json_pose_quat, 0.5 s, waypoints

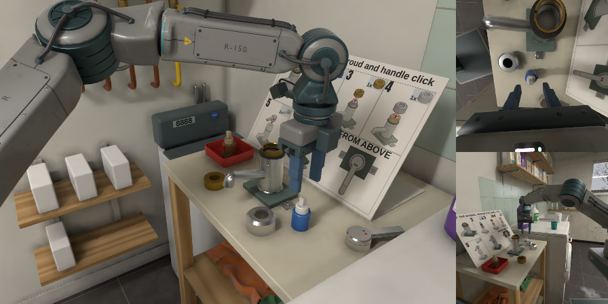R 608 -189 887, 1 1 -100, 97 -23 1, 45. Base. Camera 97 -405 1235, 70 54 -47, 61 -80 -1
{"arm": {"position": [0.608, -0.189, 0.887], "rotation": [0.000, -0.785, -0.620, -0.004], "gripper": 0.045}, "base": [0.000, 0.000, 0.000]}

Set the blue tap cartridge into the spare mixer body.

{"arm": {"position": [0.605, -0.190, 0.845], "rotation": [0.001, -0.790, -0.613, -0.004], "gripper": 0.034}}
